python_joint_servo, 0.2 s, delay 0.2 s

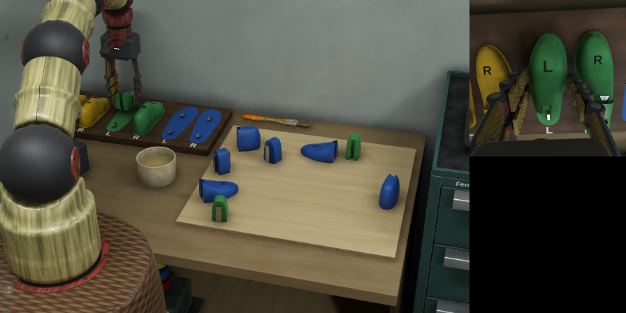R joints -15 62 11 44 0 63 15, 822 210 852, 0 1 -100, -1 -100 -1, 51. Torso joints 225. Base. Camera -886 -600 1822, 81 24 -53, 27 -96 -2
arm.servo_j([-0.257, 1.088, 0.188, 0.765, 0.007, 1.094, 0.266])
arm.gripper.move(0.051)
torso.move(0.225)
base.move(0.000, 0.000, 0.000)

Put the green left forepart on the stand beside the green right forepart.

arm.servo_j([-0.255, 1.092, 0.191, 0.765, 0.007, 1.087, 0.264])
arm.gripper.move(0.042)
